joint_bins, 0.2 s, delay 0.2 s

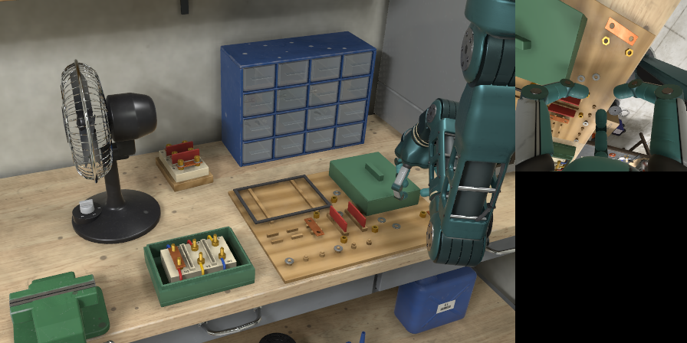R joints 62 -4 129 15 -87 162, 252 -260 106, 1 1 -100, -77 64 0, 41, tips 0 -29 136, 25 14 136, -25 14 136. Torso joints 824. Base. Camera -69 836 833, 48 -70 -53, -82 -57 2

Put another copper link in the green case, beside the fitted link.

139 131 106 118 151 136 71 128 128 128 128 128 128 128 128 128 128 128 128 128
